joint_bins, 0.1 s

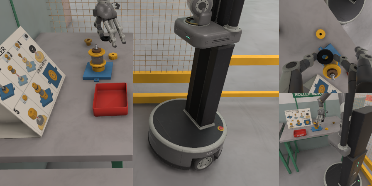R joints 21 23 21 105 -27 63 -129, 580 -40 1015, 0 0 -100, -43 91 0, 47, tips 0 -38 175, 30 99 175, 0 33 177, -30 95 175. Torso joints 764. Camera 850 1088 1490, -31 -75 -59, -93 37 1

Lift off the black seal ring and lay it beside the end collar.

133 128 127 136 130 118 127 55 128 128 128 128 128 128 128 128 128 128 128 128 128
